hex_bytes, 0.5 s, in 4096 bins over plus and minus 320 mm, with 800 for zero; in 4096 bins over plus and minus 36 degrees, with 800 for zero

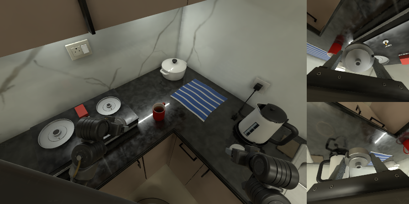R 352 580 216, 14 83 54, -97 0 24, 71. L -173 580 346, 14 83 54, -97 0 25, 87. Base. Camera 771, 0 76 65, 100 0 0

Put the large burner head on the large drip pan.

80080080080080080068D8017FE7FE7F18047E842B800800C03
